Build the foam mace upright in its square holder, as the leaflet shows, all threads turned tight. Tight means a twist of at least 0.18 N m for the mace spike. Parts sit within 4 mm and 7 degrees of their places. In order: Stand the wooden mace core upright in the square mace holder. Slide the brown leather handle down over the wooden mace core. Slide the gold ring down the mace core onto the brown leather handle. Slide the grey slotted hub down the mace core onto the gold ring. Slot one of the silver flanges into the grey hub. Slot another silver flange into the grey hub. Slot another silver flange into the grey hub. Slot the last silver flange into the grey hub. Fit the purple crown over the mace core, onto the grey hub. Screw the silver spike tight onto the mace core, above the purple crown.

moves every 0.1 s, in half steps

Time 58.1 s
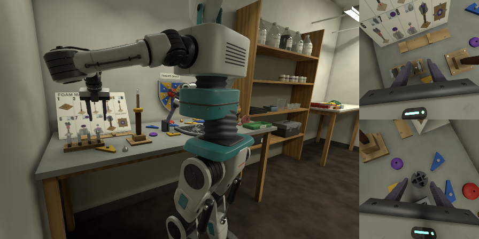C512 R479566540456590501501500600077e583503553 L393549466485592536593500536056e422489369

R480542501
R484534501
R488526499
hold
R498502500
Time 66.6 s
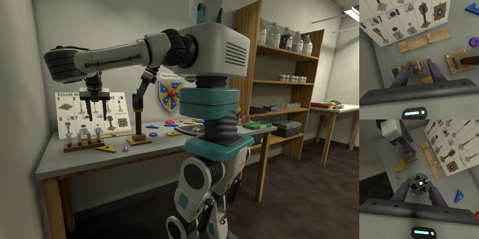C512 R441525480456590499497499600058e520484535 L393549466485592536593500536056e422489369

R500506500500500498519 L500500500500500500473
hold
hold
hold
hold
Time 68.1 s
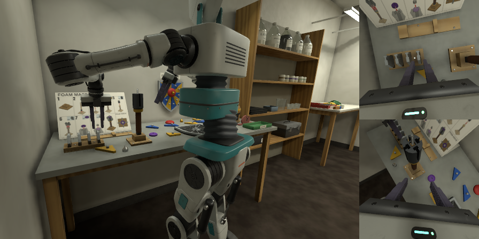C512 R473526487458590506515500599077e533487546 L396558458487597521586500551029e422491371

R591544544500520496500 L502504496
R575548561500520496500
R554548578500522496500e597512539
R529546592500520496500e598506531
R505542598500518496500
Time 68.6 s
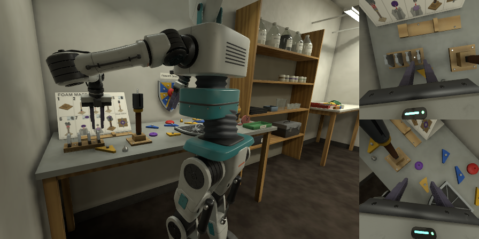C512 R488539507462592514534500594077e557493555 L396558458487597521586500551029e422491371

R491538601500518498500
R483534599500516498500
R479530594500516500500
R482526580500514500500
R486522563500510500500
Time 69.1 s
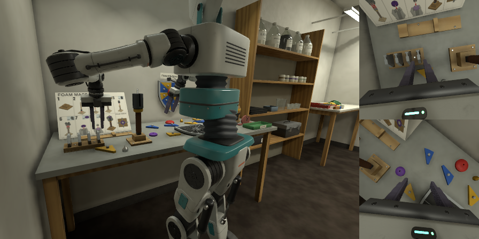C512 R483547532466592518547500588077e571493557 L396558458487597521586500551029e422491371

R489514545500506500500
R494508527502504500500
R497504510
hold
hold
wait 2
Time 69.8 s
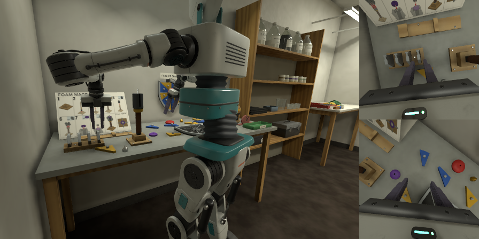C512 R482549537466592519549500587077e572494557 L396558458487597521586500551029e422491371

L498516502
L496534506
L495544508
L493546511
L495546508
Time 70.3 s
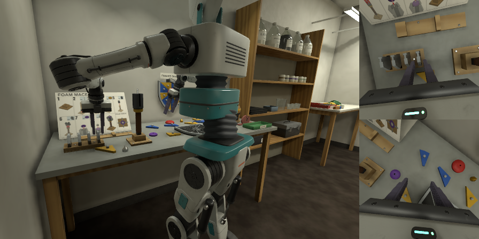C512 R482549537466592519549500587077e572494557 L395567460488597521586500551029e423495373

L495540508
L496530506
L498522504
L498512504
hold
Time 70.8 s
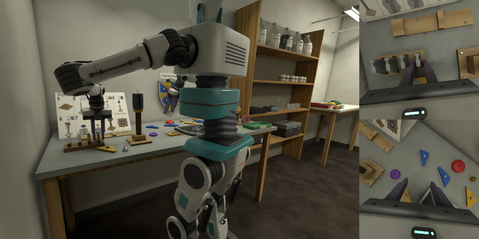C512 R482549537466592519549500587077e572494557 L394575461487597521586500551029e423498376

hold
hold
L500500498500498500471
hold
L500500500
hold
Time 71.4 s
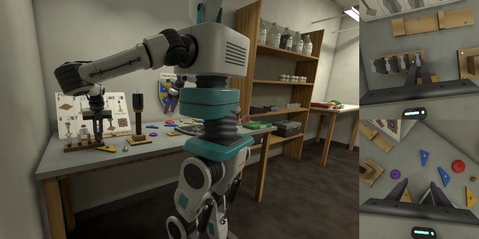C512 R482549537466592519549500587077e572494557 L394575461487597520585500552010e423498376

hold
hold
L500490500
L500472500
L502450500
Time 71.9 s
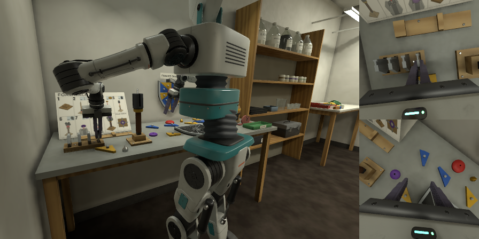C512 R482549537466592519549500587077e572494557 L394570461487597521585500552006e423497375

L508434497
L521424490
L541418481500498500500
L554418474
L558418474500498498500
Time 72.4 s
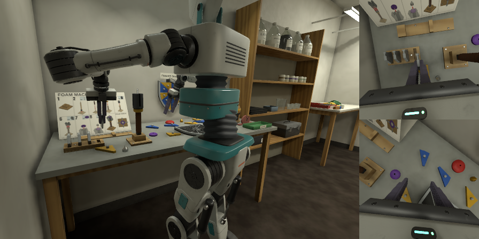C512 R482549537466592519549500587077e572494557 L404549457486597521585501553006e423490369

L562418474
L562418474498498498500e500466478
L565418477e497468488
L567420485500498498500
L568422497500496498500
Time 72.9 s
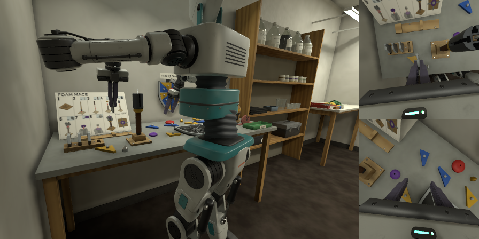C512 R482549537466592519549500587077e572494557 L421526451486597521584501555006e422481365

L571424511
L572428525498498498500
L571432537e472464590
L572436547500498498500e476436588
Re500504500 L572440551e486422587
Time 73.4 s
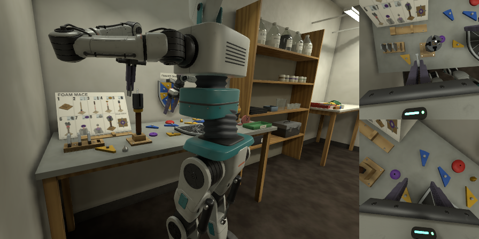C512 R482549537466592520549500587077e572494557 L441507460486597520582501557006e416472385

Re500494502 L564452552500498498500e498424578
L550466551e505430566
L531486542e507452544
L508508531502500500500
L497516518
